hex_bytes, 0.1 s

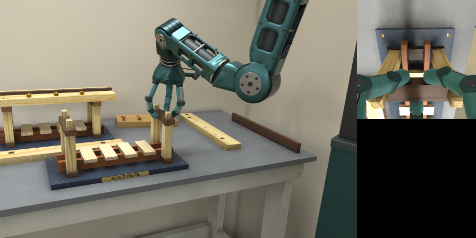R -27 276 979, -6 100 -4, -9 -5 -99, 29, tips 0 -19 151, 17 10 151, -26 15 153. Base. Camera 425, 1 28 96, 100 -5 0

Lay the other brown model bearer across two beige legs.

8007FF80F800800800E79800800800800800800800800800800800800
